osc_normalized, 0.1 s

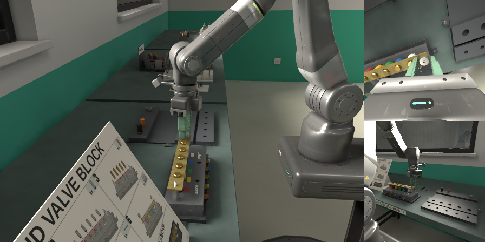R 486 64 917, 0 0 -100, -26 -97 0, 32. Base. Camera 413 902 1316, 9 -91 -40, -100 -9 -1

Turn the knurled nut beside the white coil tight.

[0.004, 0.002, -0.002, -0.004, 0.003, 0.079, 0.99, 0.000, 0.000, 0.000]
